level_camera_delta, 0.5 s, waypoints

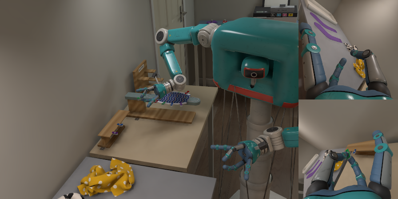R -114 785 1473, -93 15 -34, 10 98 15, 0, tips 0 -7 122, 76 0 121, 0 7 121, -81 0 120. L 188 743 870, -91 9 -41, -9 -100 -3, 18, tips 0 16 123, 95 0 110, 0 -16 123, -96 0 109. Base. Camera 988, -5 48 88, 99 10 0

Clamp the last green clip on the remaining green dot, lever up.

R622496630496450502499t500523482i500500500m500470474r496500497 L500500500500500500501t500500500i502500498m500500500r500500500 B500500500
